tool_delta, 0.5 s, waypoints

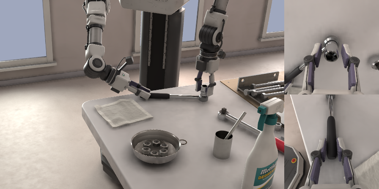R 39 685 1394, 89 46 -1, -1 1 -100, 22. L 261 661 1392, 0 100 0, 70 0 -72, 42. Camera 706, 2 44 90, 100 -4 0

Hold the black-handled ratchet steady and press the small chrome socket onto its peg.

R499501500500500500478 L501500463500500500500
